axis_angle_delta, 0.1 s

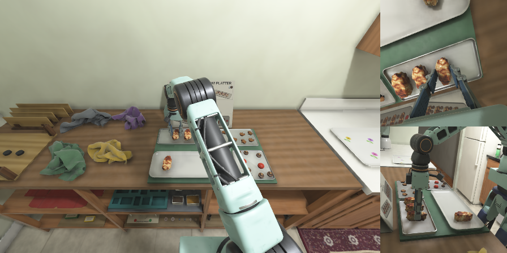R 632 224 931, 0 0 -100, 7 100 0, 39. Base. Camera 3 135 1569, 73 0 -68, 1 -100 0

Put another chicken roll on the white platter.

position: 0.0 0.0 1.7; gripper: 3.9
base: 0.0 0.0 0.0
